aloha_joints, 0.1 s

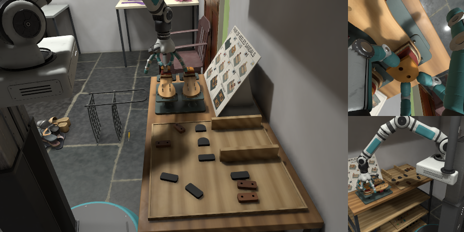R joints -41 56 84 0 41 -37, 519 402 916, 0 0 -100, 21 98 0, 38, tips 0 -29 132, 93 -30 143, 16 21 132, -16 20 133, -93 -31 143. Torso joints 815. Base. Camera 297 -762 1442, 17 81 -56, 97 -24 -4
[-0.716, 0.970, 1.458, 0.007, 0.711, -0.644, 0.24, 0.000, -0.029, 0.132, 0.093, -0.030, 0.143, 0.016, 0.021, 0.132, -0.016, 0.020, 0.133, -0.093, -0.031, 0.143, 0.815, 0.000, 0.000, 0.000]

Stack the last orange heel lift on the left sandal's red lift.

[-0.716, 0.985, 1.452, 0.007, 0.702, -0.644, 0.14, 0.000, -0.026, 0.130, 0.093, -0.030, 0.143, 0.014, 0.018, 0.131, -0.013, 0.017, 0.131, -0.094, -0.031, 0.143, 0.815, 0.000, 0.000, 0.000]
